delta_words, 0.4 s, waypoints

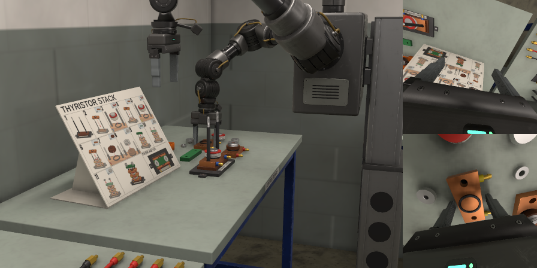R 14 472 1944, -4 99 -11, 94 0 -34, 70. L -96 159 1366, 0 100 0, -32 0 -95, 110. Base. Camera 487, 0 22 98, 100 0 0

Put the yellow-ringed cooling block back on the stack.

R right 0 tipaway 0 close 45 L near 1 B500500500
